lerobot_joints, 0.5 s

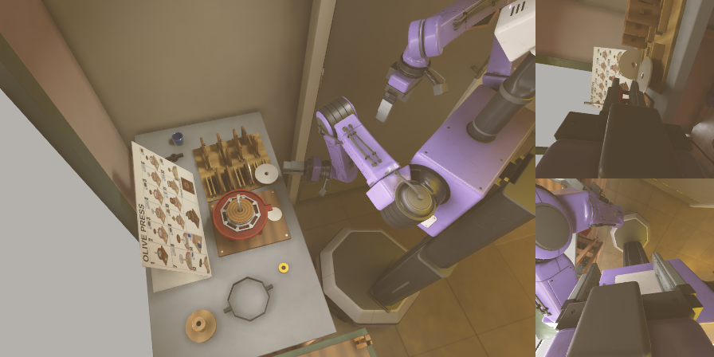R joints 156 14 78 107 4 -100 112, 259 39 432, 0 0 -100, 0 -100 0, 94. L joints 100 -14 20 107 -71 -136 138, 464 207 85, 76 65 -4, -2 -3 -100, 20. Torso joints 799. Base. Camera 69 732 1085, 35 -38 -86, -71 -70 2
{"right_j1.pos": 156.1, "right_j2.pos": 14.1, "right_j3.pos": 78.2, "right_j4.pos": 106.5, "right_j5.pos": 4.3, "right_j6.pos": -99.9, "right_j7.pos": 111.5, "right_grip.pos": 100, "left_j1.pos": 99.6, "left_j2.pos": -14.3, "left_j3.pos": 20.1, "left_j4.pos": 107.0, "left_j5.pos": -70.5, "left_j6.pos": -135.6, "left_j7.pos": 138.0, "left_grip.pos": 21, "t1.pos": 798.9, "forward.pos": 0.0, "left.pos": 0.0, "turn_left.pos": 0.0}

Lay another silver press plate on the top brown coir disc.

{"right_j1.pos": 156.0, "right_j2.pos": 14.1, "right_j3.pos": 78.2, "right_j4.pos": 106.6, "right_j5.pos": 4.2, "right_j6.pos": -99.7, "right_j7.pos": 111.5, "right_grip.pos": 100, "left_j1.pos": 97.7, "left_j2.pos": -15.3, "left_j3.pos": 19.1, "left_j4.pos": 105.2, "left_j5.pos": -69.8, "left_j6.pos": -136.7, "left_j7.pos": 138.9, "left_grip.pos": 21, "t1.pos": 799.4, "forward.pos": 0.0, "left.pos": 0.0, "turn_left.pos": 0.0}
